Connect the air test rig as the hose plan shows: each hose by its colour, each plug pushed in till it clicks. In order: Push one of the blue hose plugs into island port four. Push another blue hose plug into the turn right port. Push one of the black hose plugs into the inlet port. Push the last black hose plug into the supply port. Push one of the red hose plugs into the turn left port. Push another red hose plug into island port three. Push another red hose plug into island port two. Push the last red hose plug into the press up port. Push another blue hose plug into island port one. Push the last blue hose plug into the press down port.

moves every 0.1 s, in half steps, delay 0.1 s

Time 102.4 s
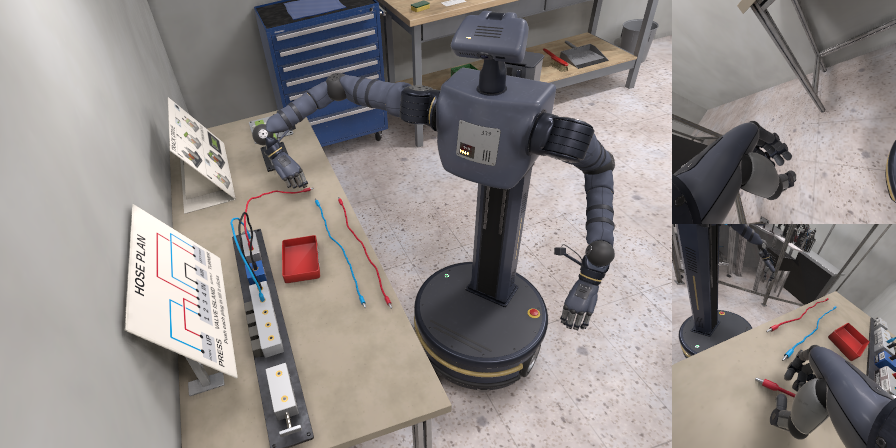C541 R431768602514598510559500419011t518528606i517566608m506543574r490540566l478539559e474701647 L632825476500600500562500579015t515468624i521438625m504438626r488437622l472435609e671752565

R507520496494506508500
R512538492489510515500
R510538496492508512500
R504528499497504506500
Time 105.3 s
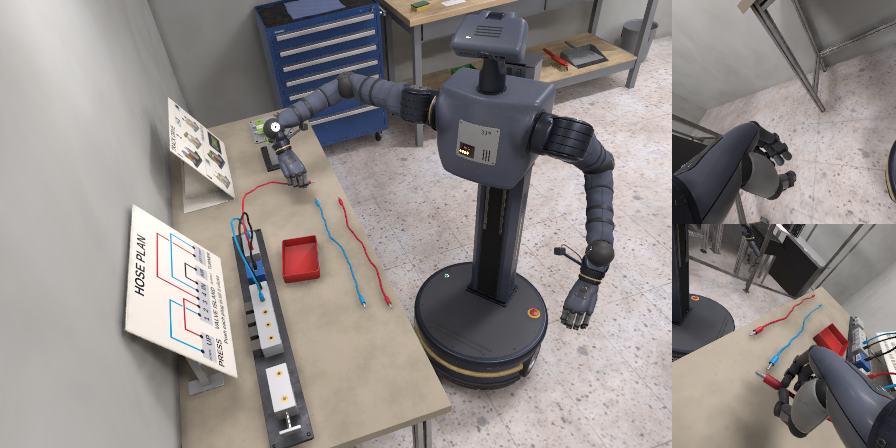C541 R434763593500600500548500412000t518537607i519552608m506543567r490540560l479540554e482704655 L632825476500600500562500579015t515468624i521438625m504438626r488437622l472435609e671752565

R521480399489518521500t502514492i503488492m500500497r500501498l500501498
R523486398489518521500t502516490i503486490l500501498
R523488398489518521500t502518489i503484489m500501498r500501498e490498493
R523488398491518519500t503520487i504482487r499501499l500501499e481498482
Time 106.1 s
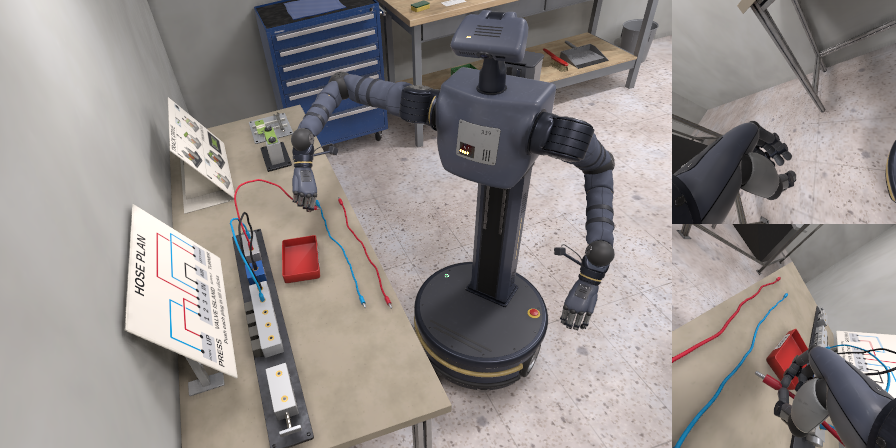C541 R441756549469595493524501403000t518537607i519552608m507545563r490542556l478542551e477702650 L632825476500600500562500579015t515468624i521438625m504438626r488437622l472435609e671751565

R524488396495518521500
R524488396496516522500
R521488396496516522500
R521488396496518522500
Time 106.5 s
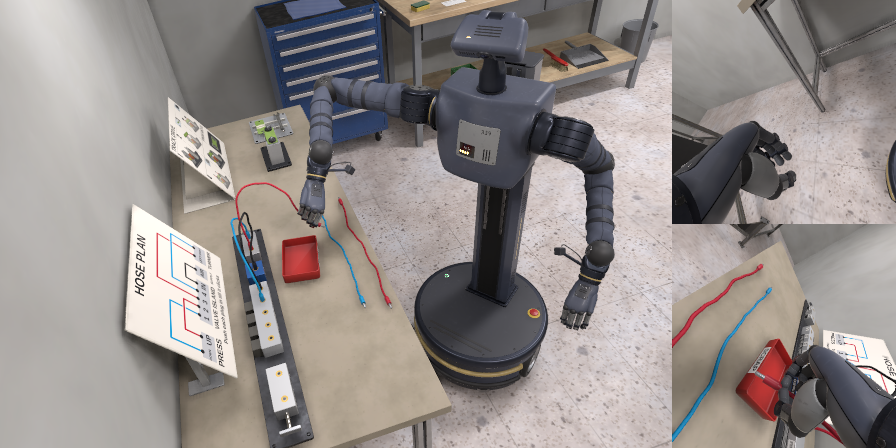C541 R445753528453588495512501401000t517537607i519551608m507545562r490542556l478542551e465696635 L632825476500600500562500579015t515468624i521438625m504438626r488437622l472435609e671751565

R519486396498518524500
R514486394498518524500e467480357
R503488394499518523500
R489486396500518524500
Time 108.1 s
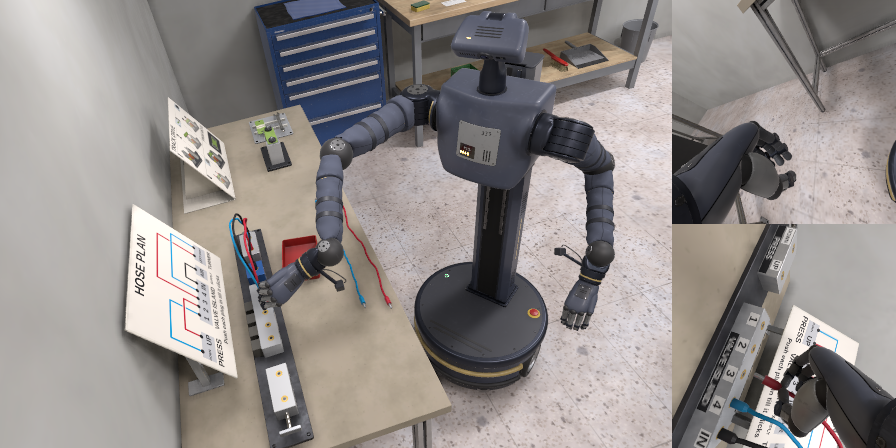C541 R416749457417544533463500407000t517537607i519552608m507545562r490542556l478542551e473700540 L632825476500600500562500579015t515468624i521438625m504438626r488437622l472435609e671752565

R480518510501500501500t504524482i505479482
R490508507t503520486i504482486m500500499r500501499l500500499
Rt502516490i503486490m500501498r500501498l500501499
Rt502514492i503488492m500500499r500501499
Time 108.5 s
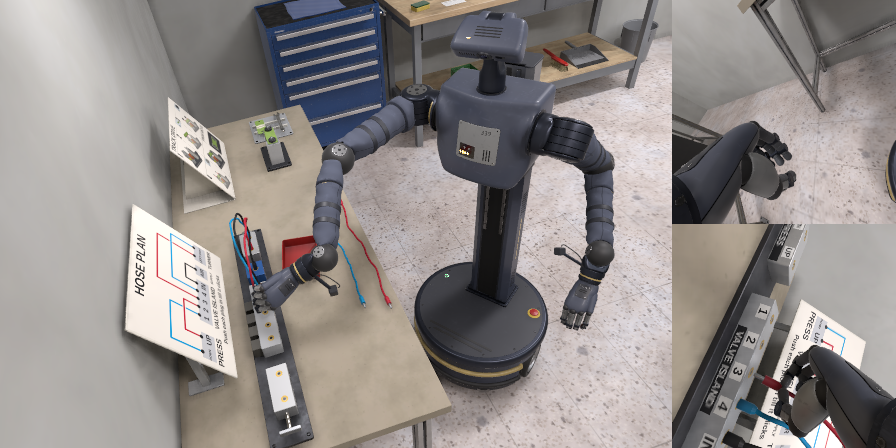C541 R412752459416542534462500407000t517537607i519552608m507545562r490543556l478542550e474703540 L632825476500600500562500579015t515468624i521438625m504438626r488437622l472435609e671752565

hold
Rm500500501l501499501
hold
R500502500m500500501
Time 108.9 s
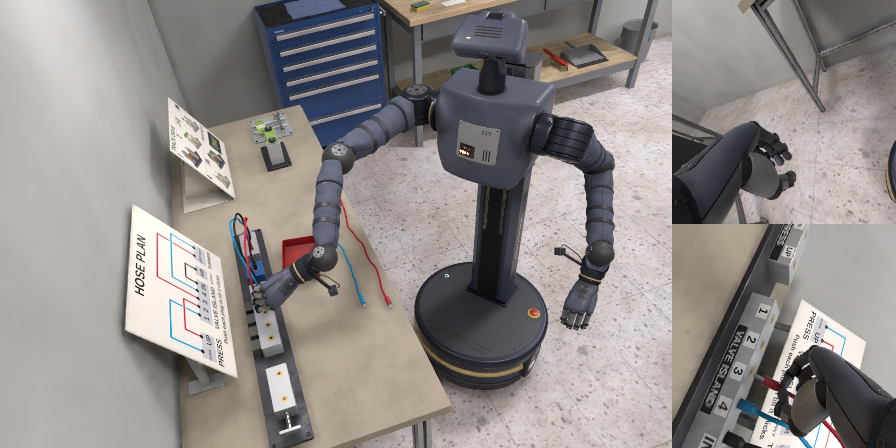C541 R412752459416542534463500407000t517537608i519552609m507545561r490543555l478542550e474703540 L632825476500600500562500579015t515468624i521438625m504438626r488437622l472435609e671752565

R493502498
R487504498
R489506500
R497508500
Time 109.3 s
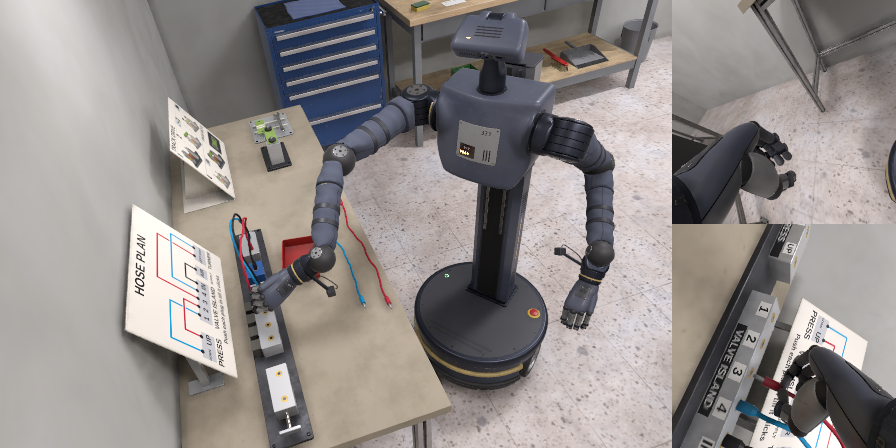C541 R410752458416542534463500407000t517537608i519552609m507545562r490543555l478542551e474704539 L632825476500600500562500579015t515468624i521438625m504438626r488437622l472435609e671752565

R500508500
R501508499
R504506499499500499500
R509504498497500494500
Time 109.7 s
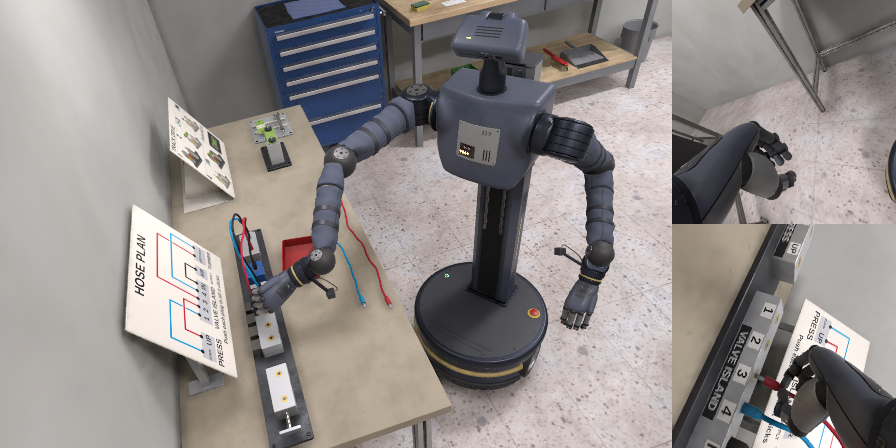C541 R410754458416543534463500407000t517537608i519552609m507545562r490543555l478542551e475705539 L632825476500600500562500579015t515468624i521438625m504438626r488437622l472435609e671752565

R510504499498500491500t502516490i503487490e497492503
R511504498498500491500t503518488i504485488e499490501
R513506496498500491500t503520486i504482486
R512506495498500491500t504522484i505480484
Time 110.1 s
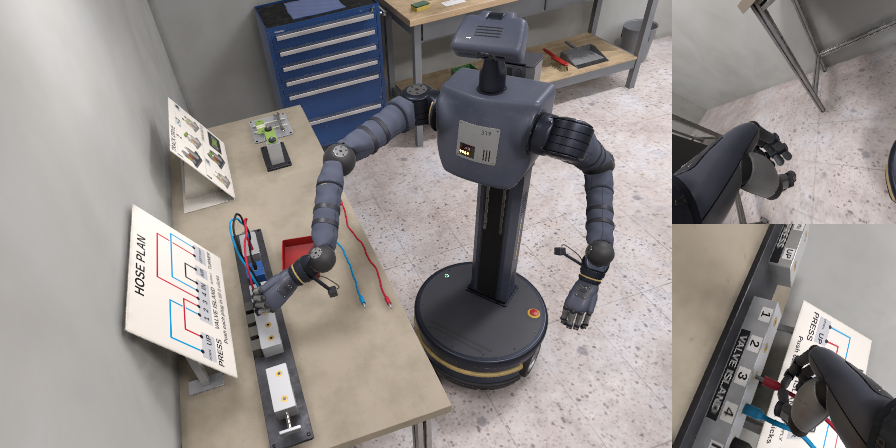C541 R412754458418547533462500407000t517537608i519552609m507545562r490543555l478542551e474704539 L632825476500600500562500579015t515468624i521438625m504438626r488437622l472435609e671752565

R510506496t504524482i505479482
Rt504526481i506477480
hold
R497506503
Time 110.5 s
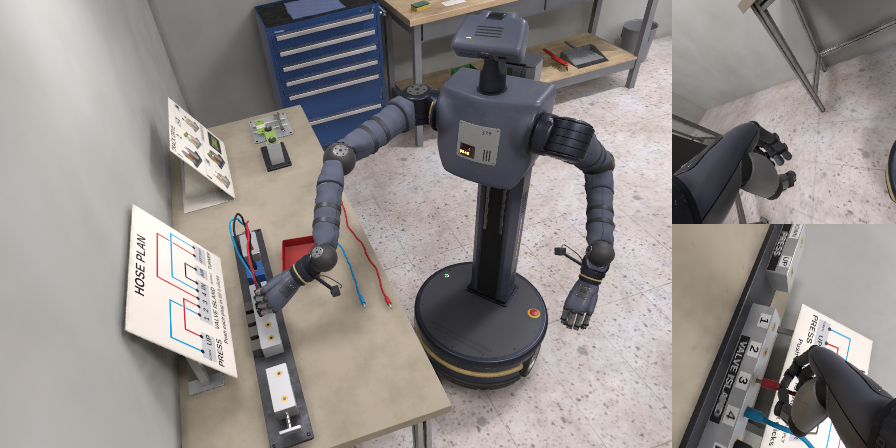C541 R414754457420550533462500407000t517537607i519552609m507545562r490543555l478542551e474704539 L632825476500600500562500579015t515468624i521438625m504438626r488437622l472435609e671752565

hold
R497508503
R497516506
R498526507
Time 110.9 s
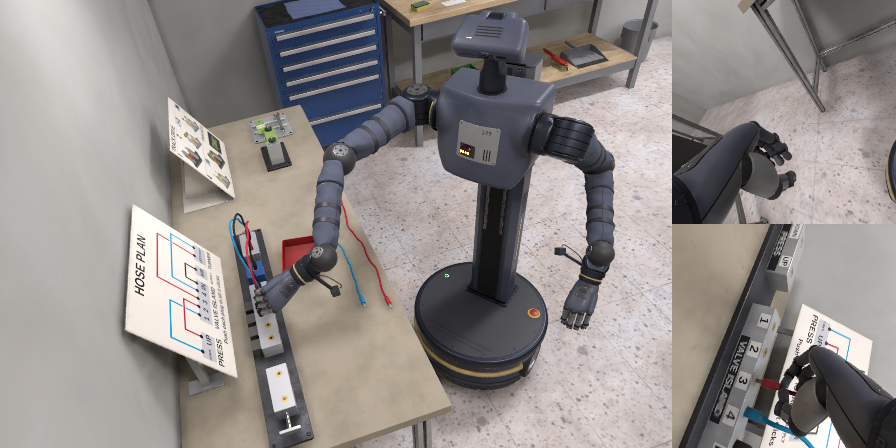C541 R413754457419550533462500407000t517537608i519552609m507545562r490543555l478542551e474704539 L632825476500600500562500579015t515468624i521438625m504438626r488437622l472435609e671752565

R500536508
R498536507
R501542507
R501546504
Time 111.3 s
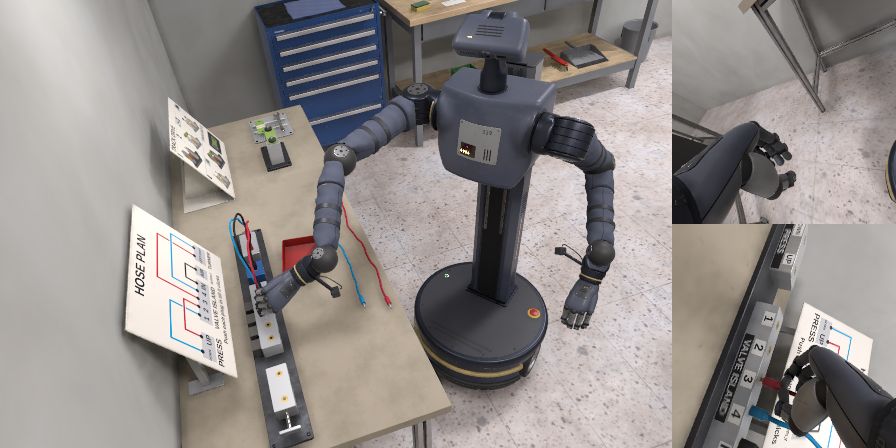C541 R413756458419549532462498408000t517538607i519552609m507545562r490543555l478542551e474705539 L632825476500600500562500579015t515468624i521438625m504438626r488437622l472435609e671752565

R501546504
hold
hold
R503532500r500500501
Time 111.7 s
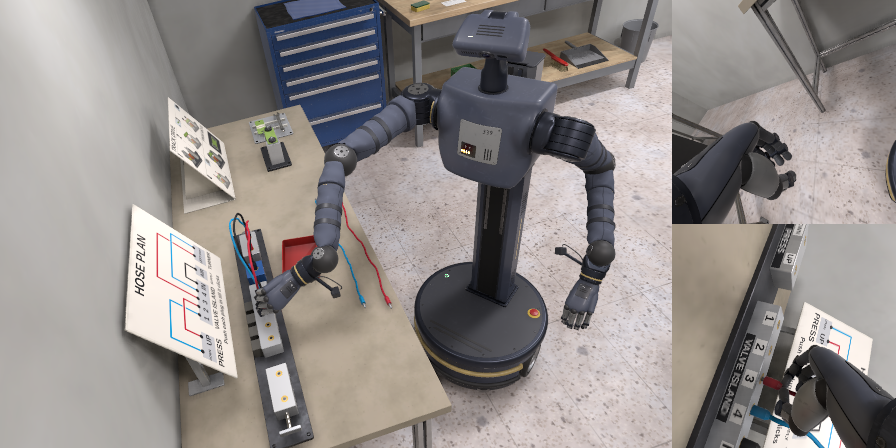C541 R413756459419549532462498408000t517538607i519553609m507545562r490543555l478542551e474706539 L632825476500600500562500579015t515468624i521438625m504438626r488437622l472435609e671752565

R503520500t503518488i504484487m500499503r500499502l500499501
R500510500t502505495i501498495m500500505r500498506l501498505
R501502501t501494499i499510499m500499509r500498508l501498507
R500504500t501491499i499511499m500499506r500498507l501498507
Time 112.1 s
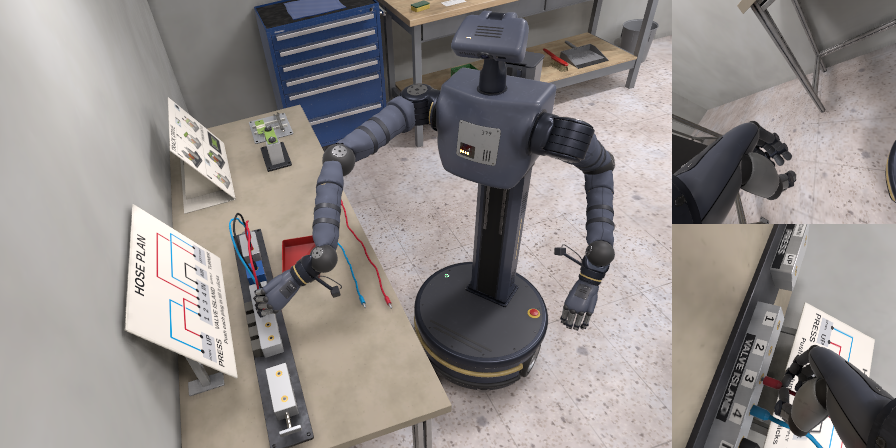C541 R413756459420550533462500408000t517539606i519555608m507545566r490542559l478540553e474705540 L632825476500600500562500579015t515468624i521438625m504438626r488437622l472435609e671752565

R500508497t500490501i499510500r500499505
R499508499t499495501i499504500m500500502r500500502l500500502
R499506501m500500504r500500501
R497504503t500501500i500498500r500500501
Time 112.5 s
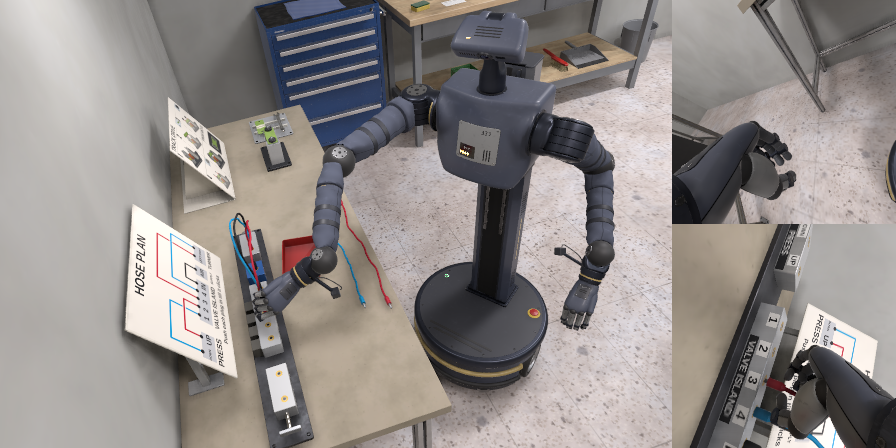C541 R413758458420550533462500407010t517529607i517565608m507544571r490541565l479539559e474705540 L632825476500600500562500579015t515468624i521438625m504438626r488437622l472435609e671752565

hold
hold
hold
Rt500504500i501495500
hold
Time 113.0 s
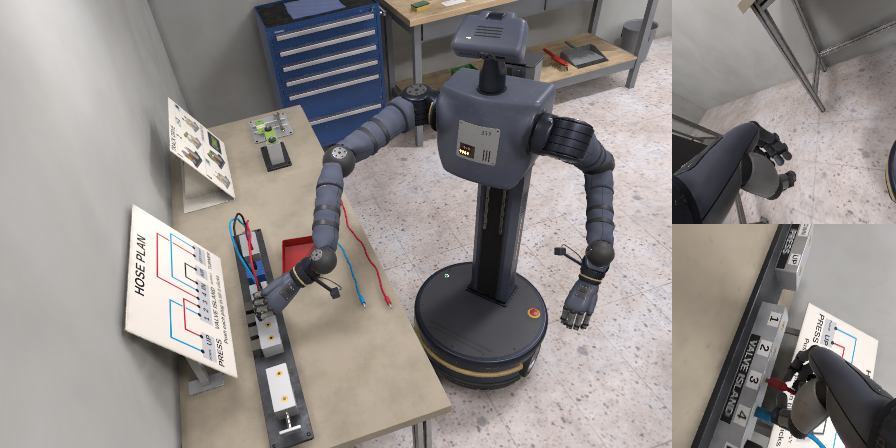C541 R413758458420550533462500407008t518530606i518564608m507544574r490540566l479539559e474706540 L632825476500600500562500579015t515468624i521438625m504438626r488437622l472435609e671752565

Ri501495500
Rt500502500i500495500
Rt500502500i499500500
Rt500499500i500499500
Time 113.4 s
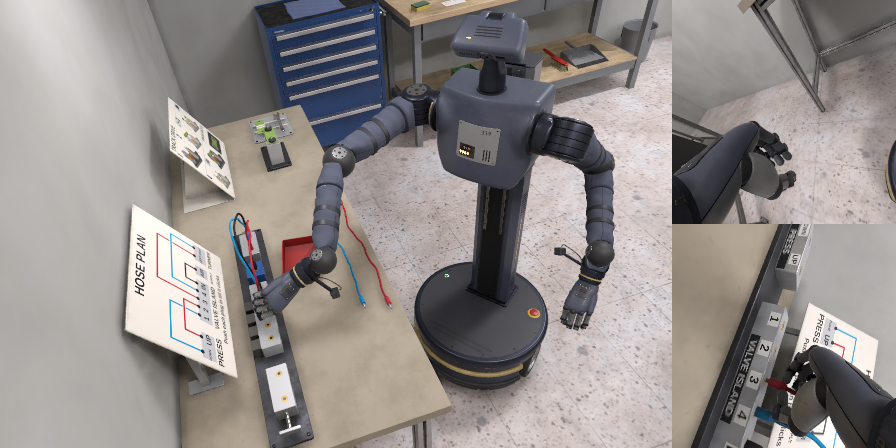C541 R413758459420550533462500407002t518534607i519559608m507544574r490540566l479539559e474706540 L632825476500600500562500579015t515468624i521438625m504438626r488437622l472435609e671752565

Rt501507496i502491495m500500498r500500499l500500499
Rt502516490i504483489m500500497r500500497l500500497
Rt503523485i505478484m500500497l501500497
Rm500500497r500500497
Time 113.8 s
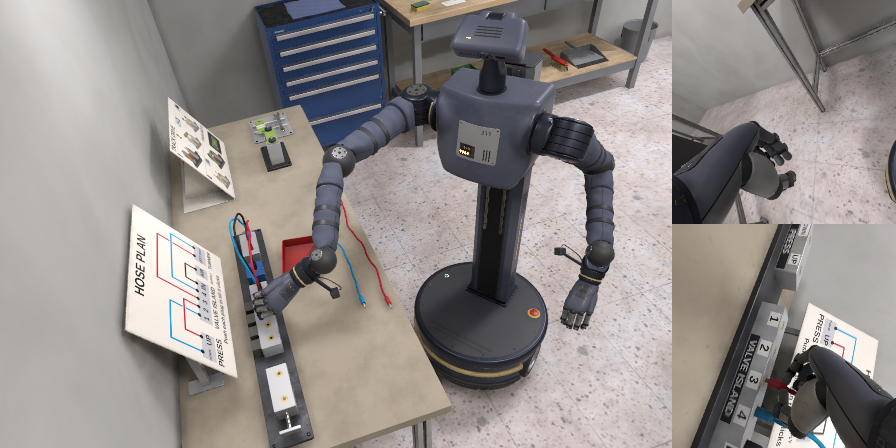C541 R413758458420550533462500407000t518535606i519557607m507544573r490540565l478539558e474706540 L632825476500600500562500579015t515468624i521438625m504438626r488437622l472435609e671752565

Ri505478485m500500497r500500497l501501498
Ri505478484m500500497l501501498
R501506501t503522485m500500497r500500497l500500498
R501512501t503523485i505477483m500500497r500500497l500500498
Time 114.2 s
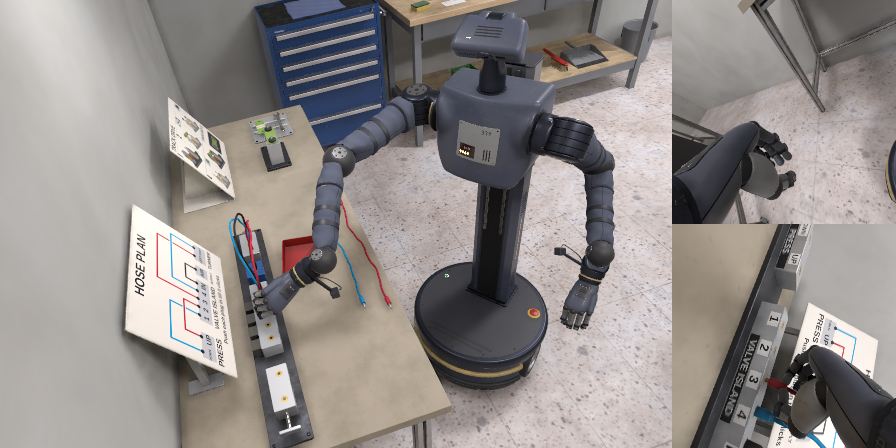C541 R413758459420550533462500407000t518536606i518556608m507544569r490540561l479540555e474706540 L632825476500600500562500579015t515468624i521438625m504438626r488437622l472435609e671752565

R503520503
R503526503m500500497r500501497l500501498
R503532506
R503536506
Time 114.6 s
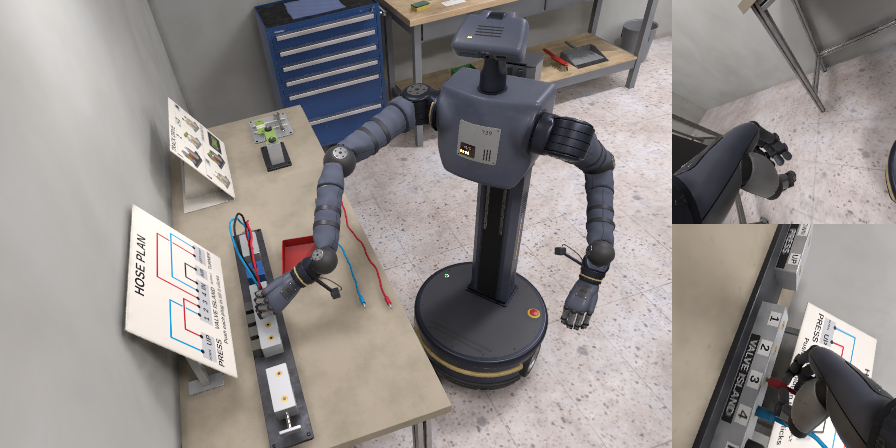C541 R413758459419550532462499408000t517537606i518557608m507544566r490540559l479540553e474706540 L632825476500600500562500579015t515468624i521438625m504438626r488437622l472435609e671752565

R503538506i506476482m500501498r500501499l500501499
hold
hold
R500534506r499501499
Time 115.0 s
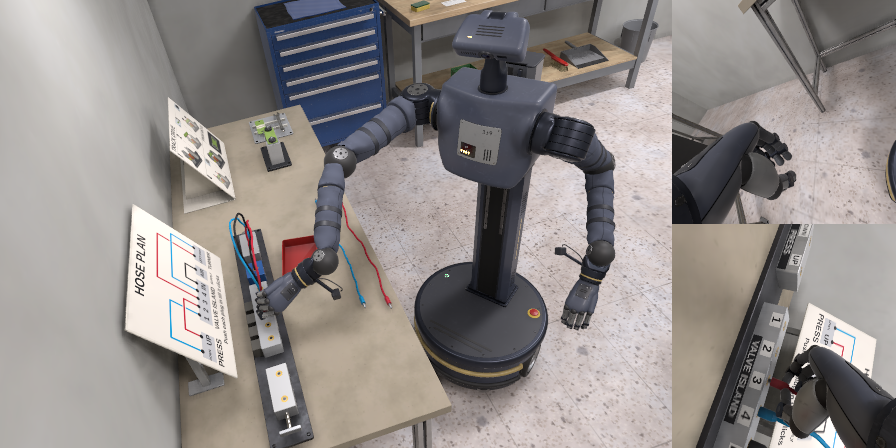C541 R413759459419550532462498408000t515537605i518558609m507545563r490542557l478541551e474707540 L632825476500600500562500579015t515468624i521438625m504438626r488437622l472435609e671752565

Re501504499
hold
hold
hold
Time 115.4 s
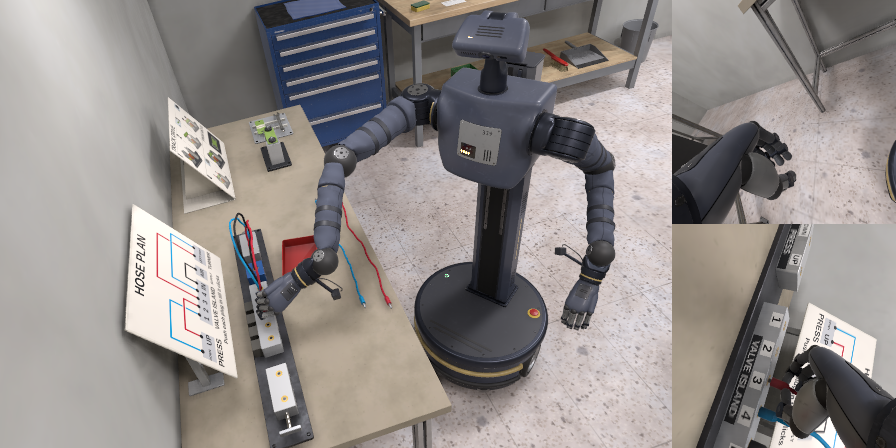C541 R413759459419550532462498408000t515537605i518558609m507545563r489542556l478542551e474706540 L632825476500600500562500579015t515468624i521438625m504438626r488437622l472435609e671752565

R501524504t505520487i505478484m500500501
R501516501t504510495i503488492m500499505r501498502l500500502
R501508501t503498500i500501497m499501507r501498507l501497505
R501504501t503493502i499506499m499499509r500498509l501498505
R500502500t501491503i496506499m500499507l500499503
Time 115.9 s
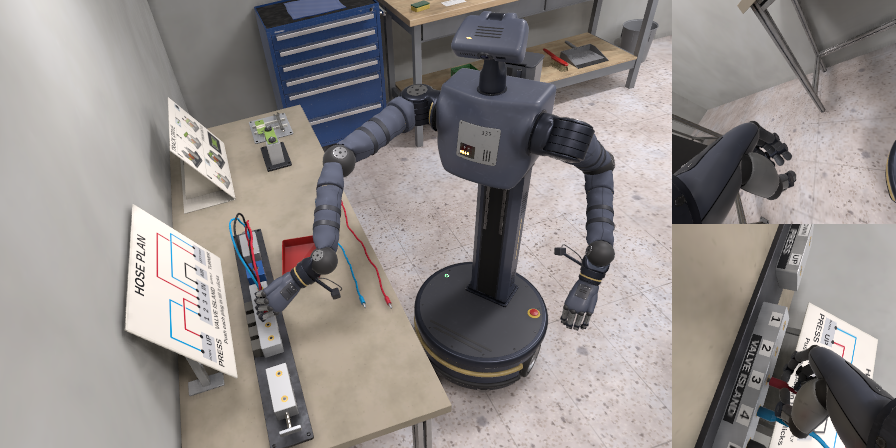C541 R413759459420550533462499408000t516537605i520560608m506545568r490540560l479540554e474706540 L632825476500600500562500579015t515468624i521438625m504438626r488437622l472435609e671752565

R500496497t501492503r500501503l500500502
R500492497t500498500m500500502r500500502l500500502
R499494499i500499500r500500501
Ri500499500l500500502
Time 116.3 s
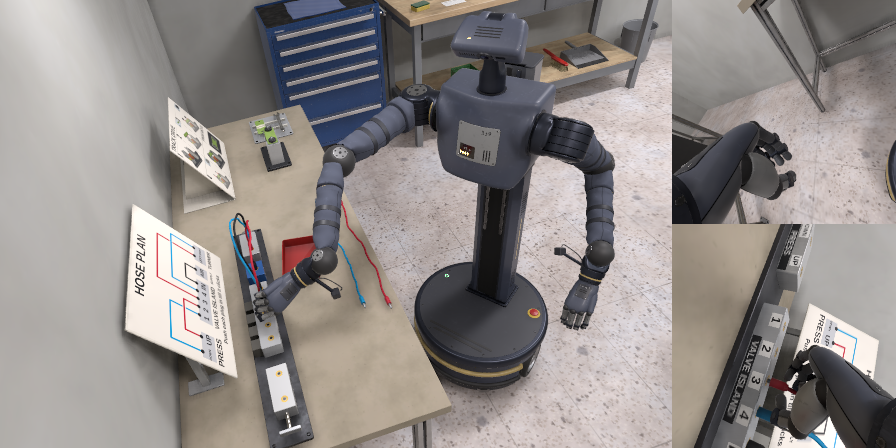C541 R413758459420550533462500407010t518529608i517565608m506543574r490540566l478539558e474705540 L632825476500600500562500579015t515468624i521438625m504438626r488437622l472435609e671752565

R499500499t500501499
Rl501500501
hold
hold
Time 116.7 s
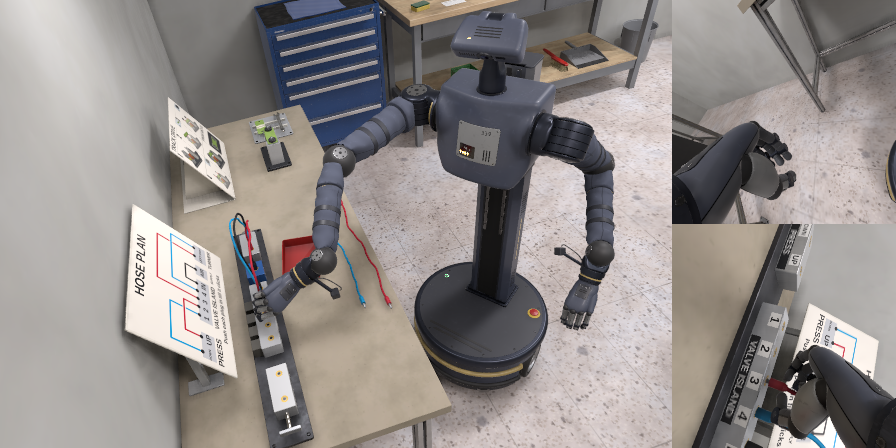C541 R413758458420550533462500407008t518530606i518564608m506543574r490540566l479539559e474705539 L632825476500600500562500579015t515468624i521438625m504438626r488437622l472435609e671752565

R500500503t500502500i500497500
Rt500504500i501495500
Rt500504500i501495500
Rt500503500i501495500
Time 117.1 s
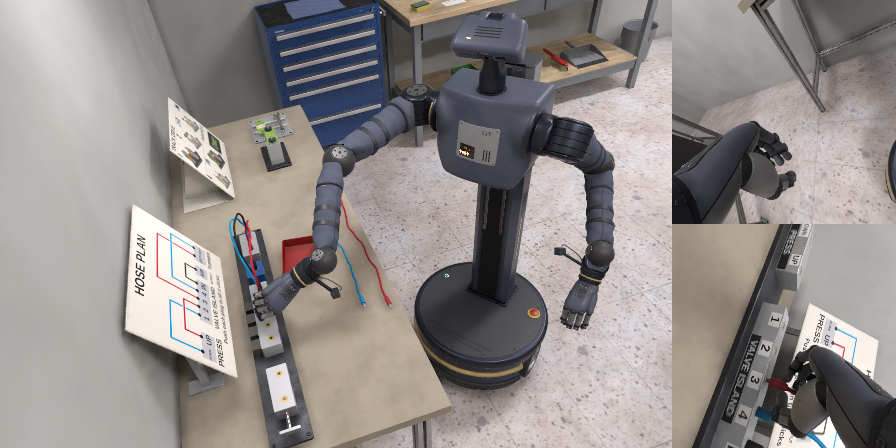C541 R413758459420550533462500407004t518533606i518561608m506543574r490540566l479539559e474705540 L632825476500600500562500579015t515468624i521438625m504438626r488437622l472435609e671752565

Rt500502500i501495500
Ri500500499
Rt501505497i501492496m500500499r500500499
Rt502514492i503484490m500500497r500500497l500500498
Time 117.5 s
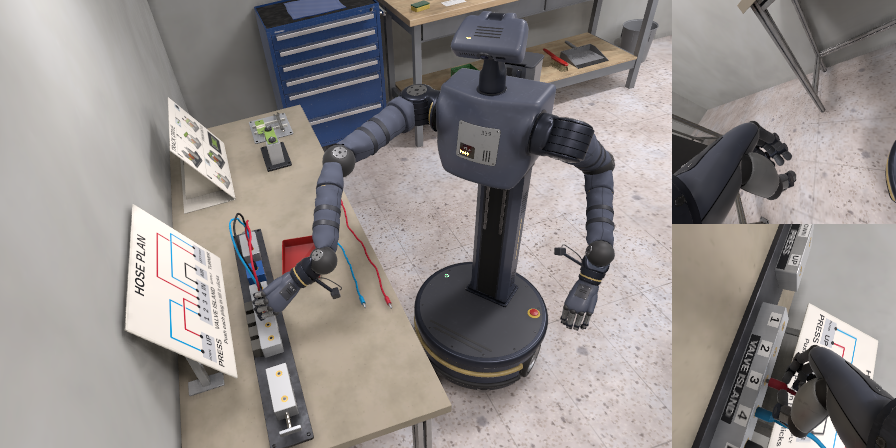C541 R413758458420550533462500407002t518535607i519559608m506544574r490540566l479539559e474705540 L632825476500600500562500579015t515468624i521438625m504438626r488437622l472435609e671752565

Rt503522485i505477484
Rm500500497r500500497l501500497
Rt503522485i505478484m500500497r500500497
R501506501m500500497r500500497l501501498
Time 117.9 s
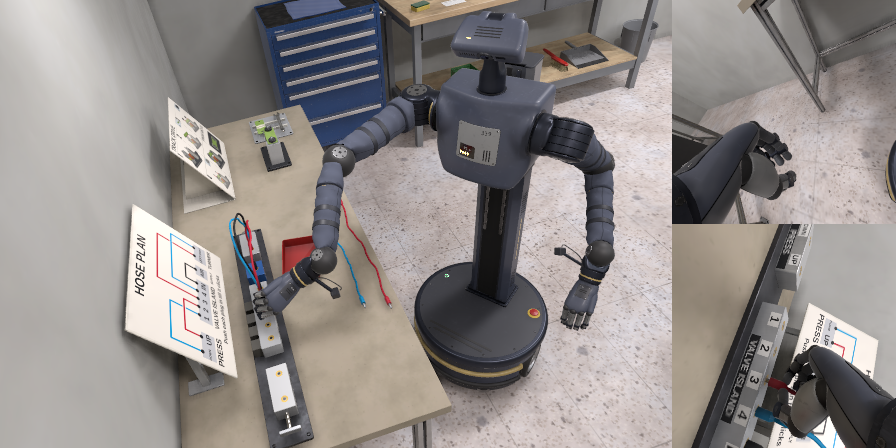C541 R413758459420550533462500407000t518536606i518557608m506544571r490540563l479539557e474705540 L632825476500600500562500579015t515468624i521438625m504438626r488437622l472435609e671752565

R500514503t503522485m500500497r500500497l500500498
R501520504i506477483m500500497r500500497l500500498
R501526504
R501532504t503522485m500500497r500501497l500501498
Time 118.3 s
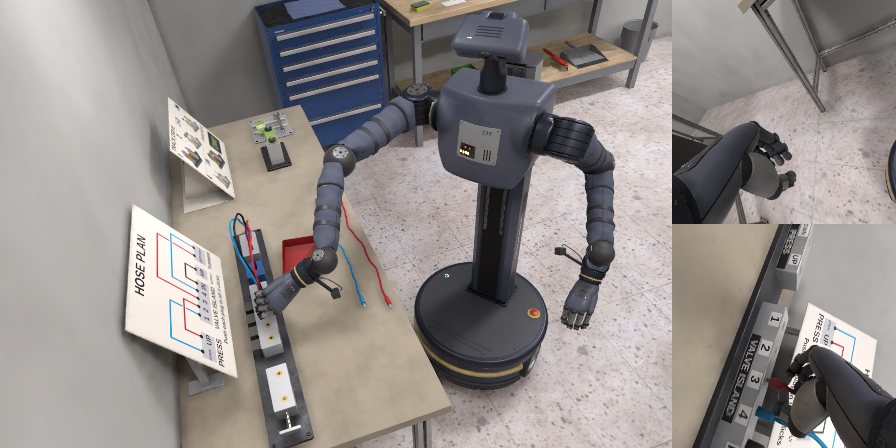C541 R413758459419550532462499407000t518537606i518558608m506544567r490540560l479540554e474706540 L632825476500600500562500579015t515468624i521438625m504438626r488437622l472435609e671752565

R503536506
R503536506
Ri506476482m500501498r500501499l500501498
hold
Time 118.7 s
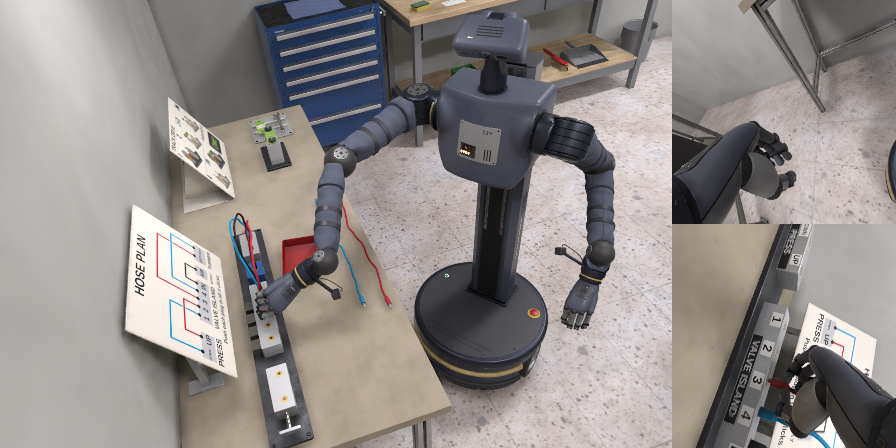C541 R413759459419549532462498408000t515537605i518558608m506544565r490541557l479541552e474707540 L632825476500600500562500579015t515468624i521438625m504438626r488437622l472435609e671752565

hold
R500534503r499501499
R500536500
R500538500
R499536501
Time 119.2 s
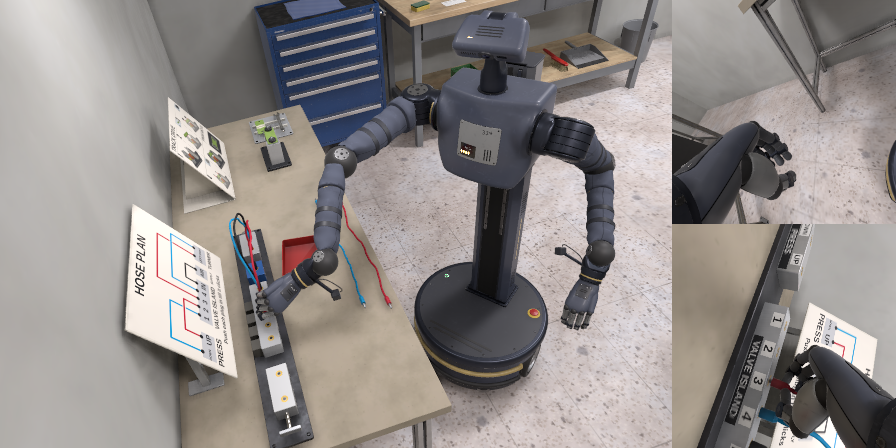C541 R413760459419550532462498408000t515537605i518558608m506545563r490542556l478541551e474707539 L632825476500600500562500579015t515468624i521438625m504438626r488437622l472435609e671752565

R500530503
hold
hold
R500522503t505519488i505478485r500501500l500500501
R501514501t504509495i502489493m500499504r500500503l501499503
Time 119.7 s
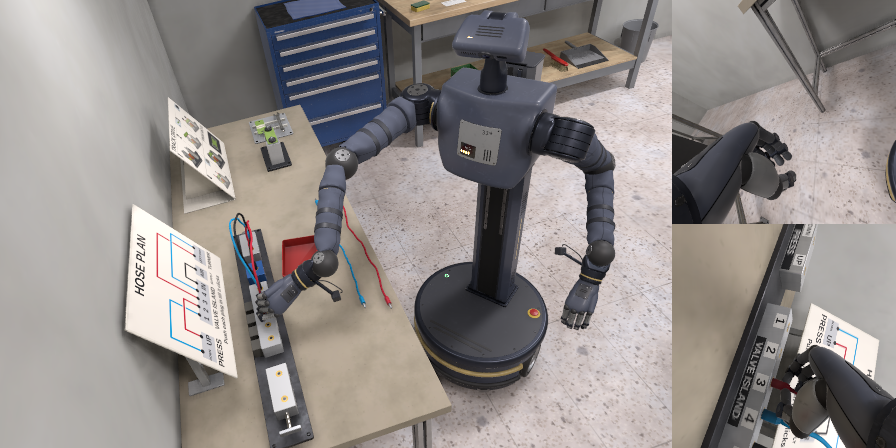C541 R413760459419550532462499408000t515537605i518558608m506545563r490542556l478542551e475708539 L632825476500600500562500579015t515468624i521438625m504438626r488437622l472435609e671752565

R501506501t503496500i500502498m500500506r500498508l501498507
R501502501t502491502i499508499m500498508l500498505
R501500501t502490503i499509500m500500505r500499503
R503494500t501492501i499508500r500500502l500500502
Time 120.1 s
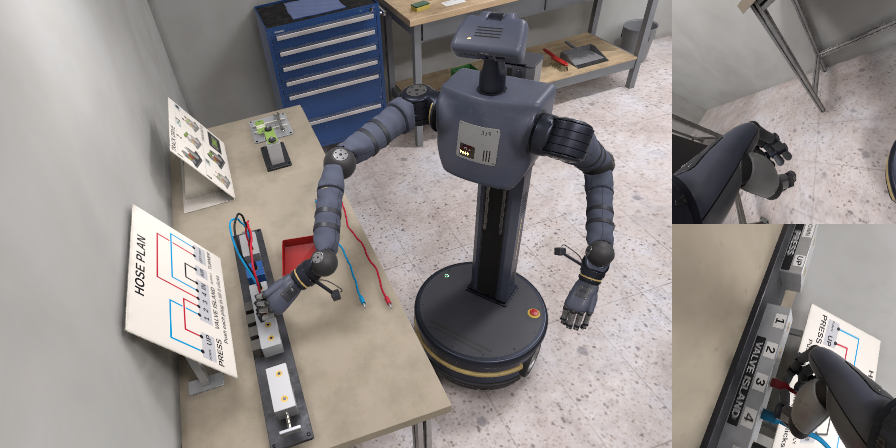C541 R413760459420550533462500407003t517534605i518561607m506544569r490540563l479539556e474707539 L632825476500600500562500579015t515468624i521438625m504438626r488437622l472435609e671752565

R520478492t501498499i500502500m500501504r500500502
R540468485499500499500t500500499i500499500m500500503
R556466476493508487500t500501500r500500502l501500502e514474482
R563472477490516477500e519474477
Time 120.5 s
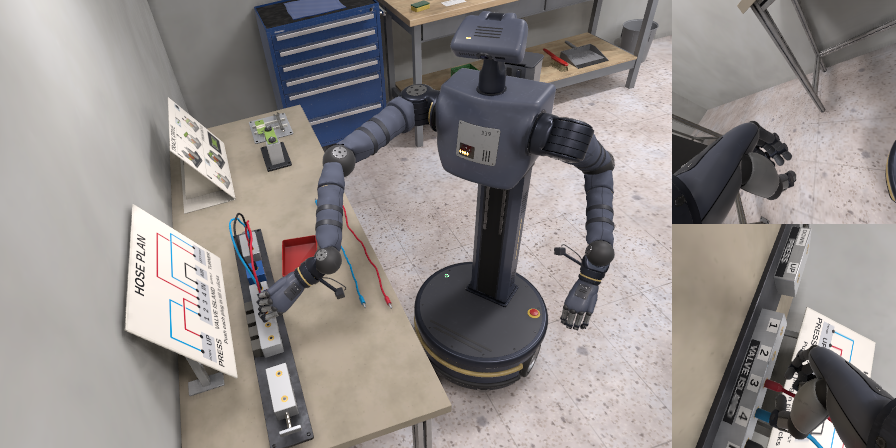C541 R417757457420551532462500407013t518528606i517567607m506544574r490540565l478539558e474705539 L632825476500600500562500579015t515468624i521438625m504438626r488437622l472435609e671752565

R567480485487520471500
R570486496486522470500
R569492507484522471500
R569494513481520471500
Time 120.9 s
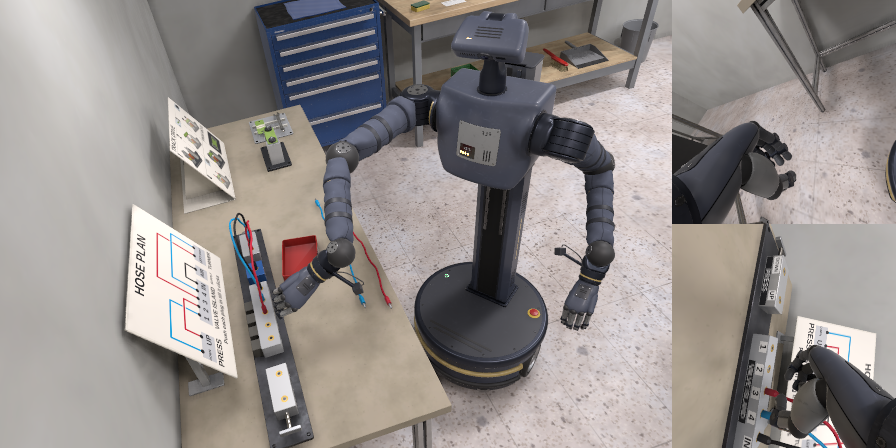C541 R432753454436568536450500413012t518528607i517566608m506543574r490540566l479539560e477700536 L632825476500600500562500579015t515468624i521438625m504438626r488437622l472435609e671752565

R567496517481520471500
R568498521481522474500
R568502524481522474500
R568502524478520474500e481500520
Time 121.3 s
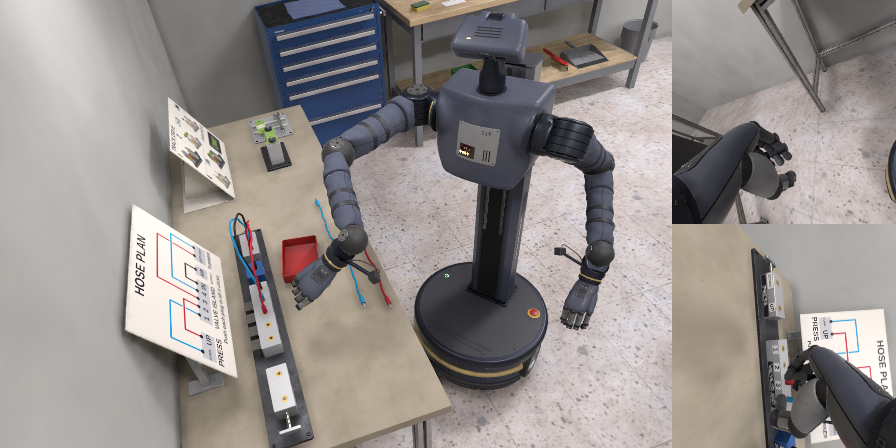C541 R450753458460585533436499423012t518528607i517566608m506543574r490540566l479539560e473700541 L632825476500600500562500579015t515468624i521438625m504438626r488437622l472435609e671752565

R567502526477520475500e479502527
R567502526477522475500e482510525
R568502524477522475500e483512523
R570502523476522476500
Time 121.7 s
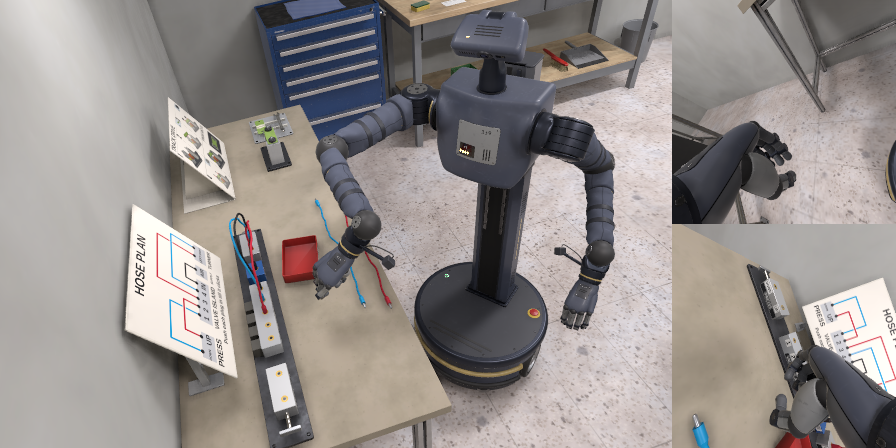C541 R464753462478595523427499432012t518528607i517566608m506543574r490540566l479539560e469700545 L632825476500600500562500579015t515468624i521438625m504438626r488437622l472435609e671751565

R568500524475520479500
R568500524474520480500
R568504524474520480500
R570506523472520482500
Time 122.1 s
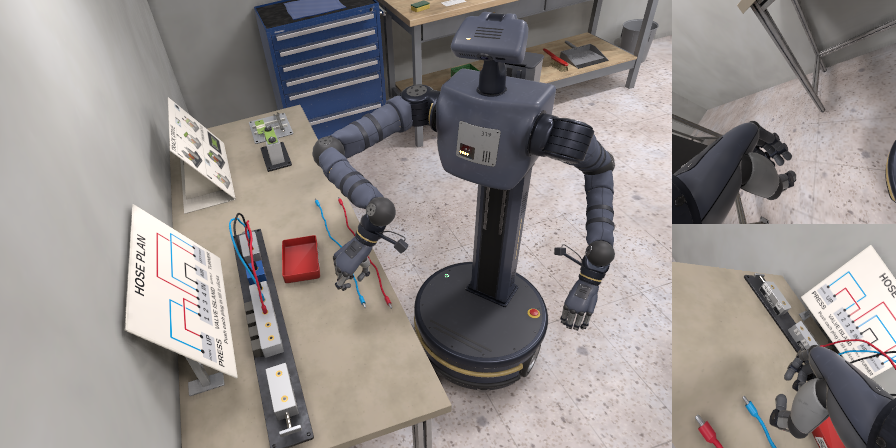C541 R479753466495600506417499444012t518528607i517566608m506543574r490540566l479539560e466704550 L632825476500600500562500579015t515468624i521438625m504438626r488437622l472435609e671752565

R567512523471522483500
R564522523471522483500e501532510
R554540518470520485500
R542554513471518486500
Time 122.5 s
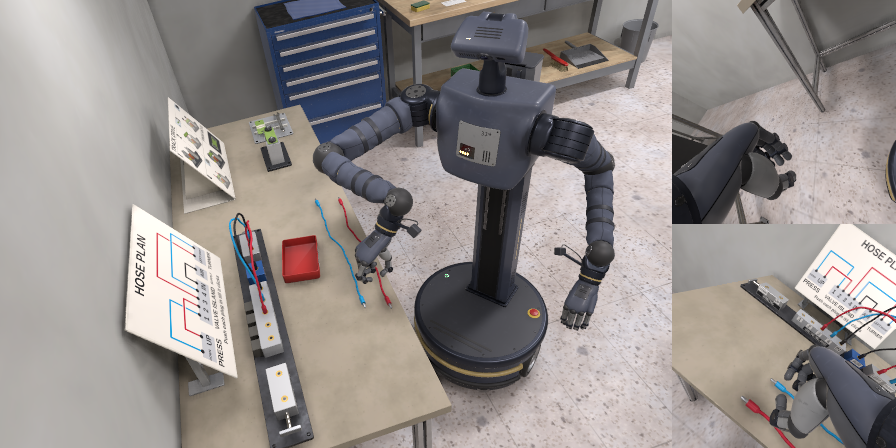C541 R494756470507598484409500458012t518528607i517566608m506543574r490540566l479539560e465711553 L632825476500600500562500579015t515468624i521438625m504438626r488437622l472435609e671752565

R524562508475516488500
R510558505479514492500
R501538501489508497500
R500516500
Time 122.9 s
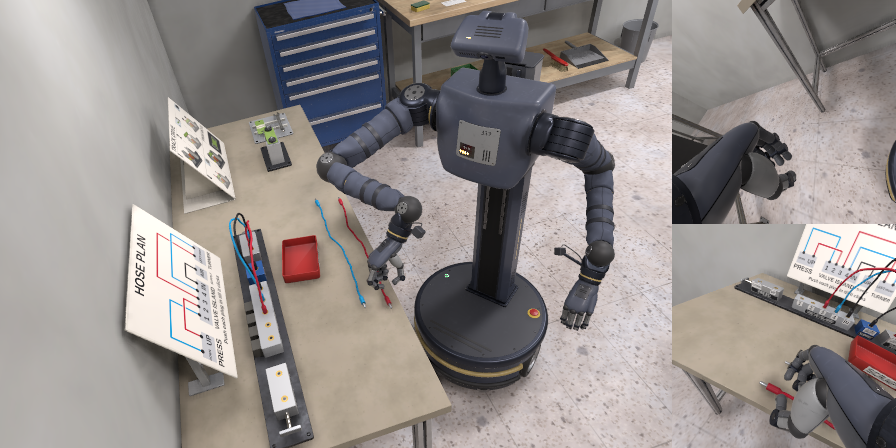C541 R501769471512592463405500470012t518528607i517566608m506543574r490540566l479539560e467724558 L632825476500600500562500579015t515468624i521438625m504438626r488437622l472435609e671752565

hold
R500502500500500500500
R500500500
hold
hold
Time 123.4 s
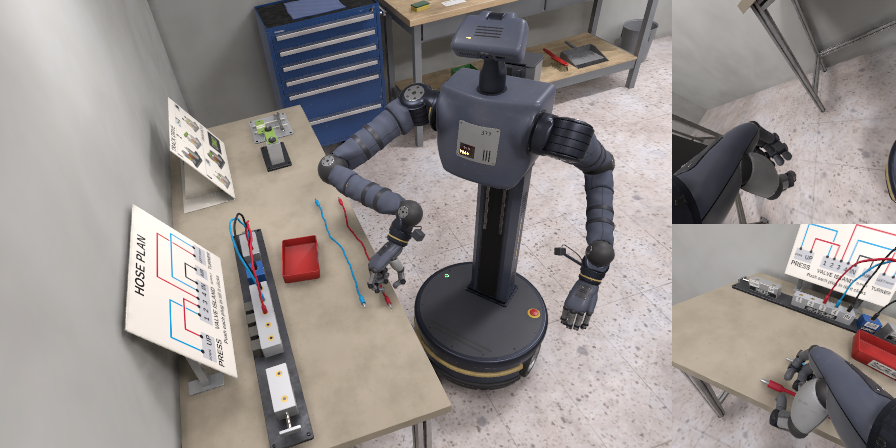C541 R500770471511592463404500471012t518528607i517566608m506543574r490540566l479539560e467724558 L632825476500600500562500579015t515468624i521438625m504438626r488437622l472435609e671752565

R503500503 B501500500
R501500507 B503500501
R502500511 L503500500 B505500503
R505500512500502500500 L504500502 B506500505
R508500514e497498503 L506500503500498500500 B508500507
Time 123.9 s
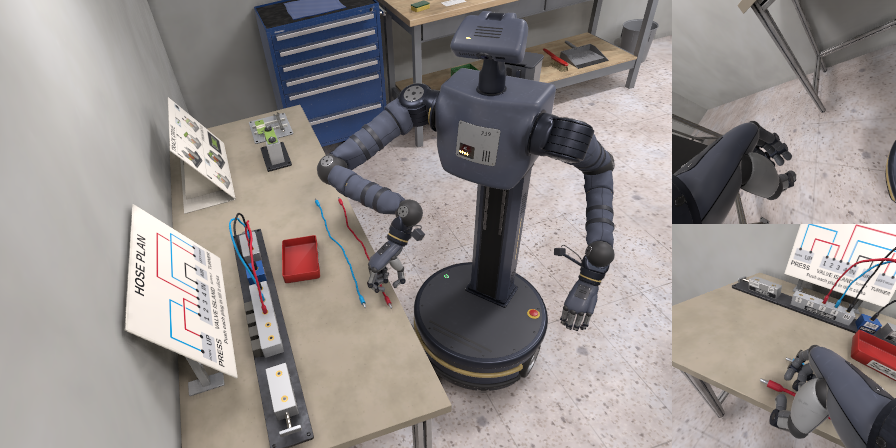C541 R500770471512592463404500470012t518528607i517566608m506543574r490540566l479539560e466724557 L632825475500600500562500579015t515468624i521438625m504438626r488437622l472435609e671752564

R508500520e495496507 L506500503 B510500508
R506500524500502500500 L504500502500498500500 B512500509
R504502529 L503500500 B513500509
R506502533500504500500 L503500500 B514500510
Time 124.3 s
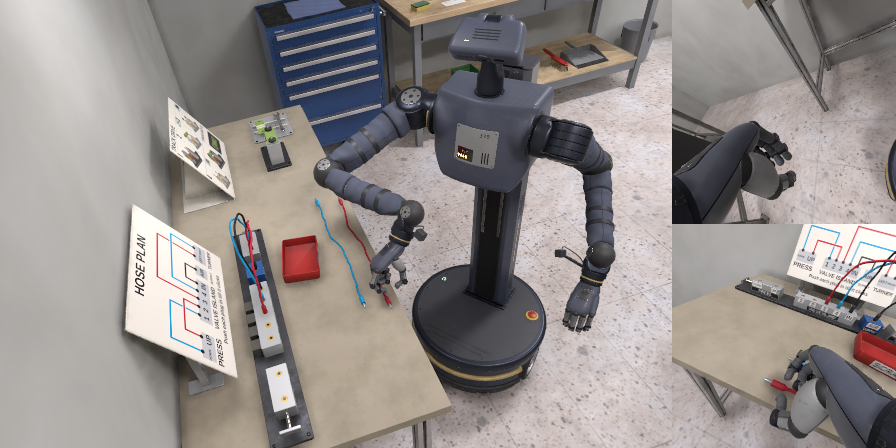C541 R502770470512592463405500470012t518528607i517566608m506543574r490540566l479539560e463724552 L632825474500600500559500581015t515468624i521438625m504438626r488437622l472435609e668751564

R506500536500504500500 B515500511
R505500538500504500500 L503500503 B515500512
R505500538500504500500 L501500501500498500500 B516500512
R505500538500504500500e492498512 L501500501 B516500512
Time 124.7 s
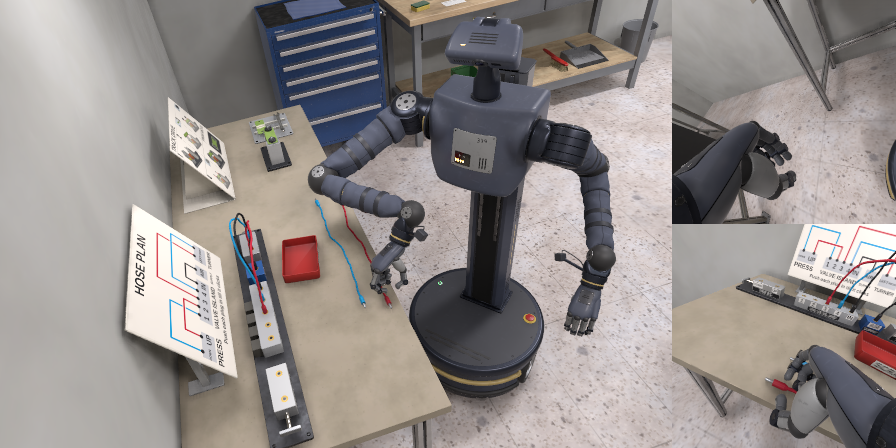C541 R502770470512592463405500469012t518528607i517566608m506543574r490540566l479539560e459726547 L632825470500600500556500583015t515468624i521438625m504438626r488437622l472435609e665750561

R504500540500504500500 B517500512
R504500540501504499500 B516500512
R504500540501504499500 B516500512
R503500538500506500500 B515500512
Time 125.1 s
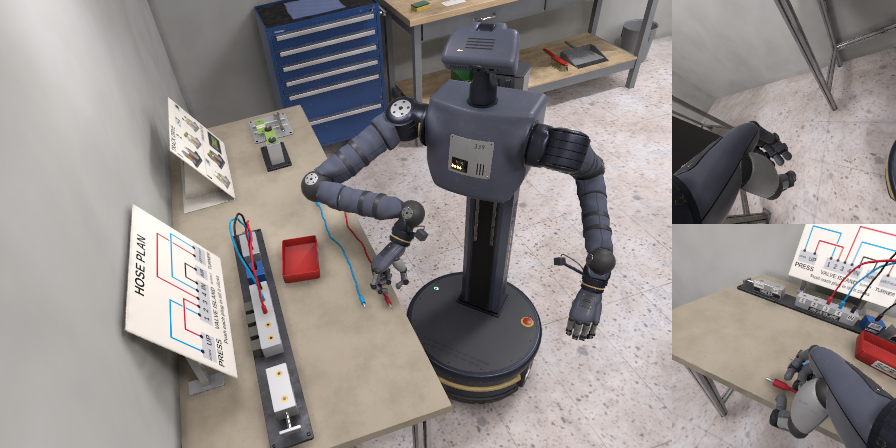C541 R502770470512592463405500469012t518528607i517566608m506543574r490540566l479539560e454726540 L632825466500600500552500585015t515468624i521438625m504438626r488437622l472435609e661750559

R501500537 B514500511
R501500534501504501500 L499500499 B513500510
R501500531501504501500 L497500497500502500500 B512500509
R502500528500504500500 B511500508
